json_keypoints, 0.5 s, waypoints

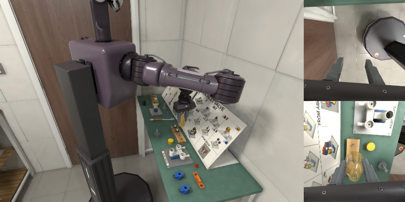R 322 -284 165, 0 0 -100, -89 46 0, 34. L 305 237 122, 0 0 -100, -69 -73 0, 47. Base. Camera -348 -632 701, 66 57 -49, 66 -75 0
{"right": {"points": [322.9, -283.3, 285.1, 346.4, -296.2, 165.1, 298.3, -271.3, 165.2]}, "left": {"points": [304.4, 236.7, 242.1, 281.6, 212.3, 122.0, 327.8, 261.4, 122.1]}, "base": [0.0, 0.0, 0.000]}

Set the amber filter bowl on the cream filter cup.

{"right": {"points": [393.8, -140.1, 296.2, 403.9, -138.9, 176.2, 384.1, -141.1, 176.2]}, "left": {"points": [304.0, 238.0, 241.4, 281.2, 213.4, 121.4, 327.5, 262.4, 121.5]}, "base": [0.0, 0.1, 0.000]}
